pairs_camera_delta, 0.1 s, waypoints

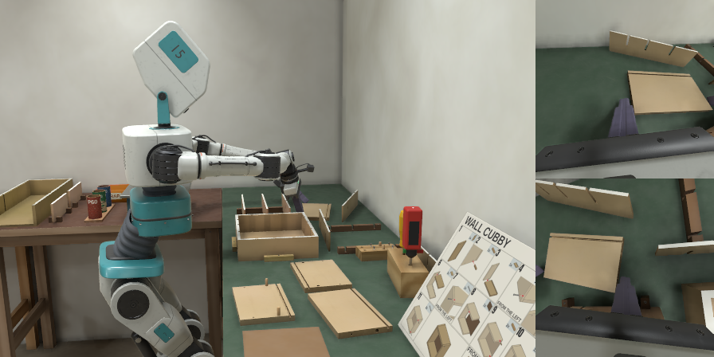R 134 151 2082, 28 87 41, -14 46 -88, 0. L 165 97 2336, 68 71 -16, -15 -8 -99, 0. Base. Camera 577, -2 -98 -20

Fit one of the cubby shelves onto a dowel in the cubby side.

R: position x=+1 y=-1 z=+5 | L: position x=-1 y=+1 z=-6 grip=+1 | base forward=+0 left=+0 turn_left=+0.0
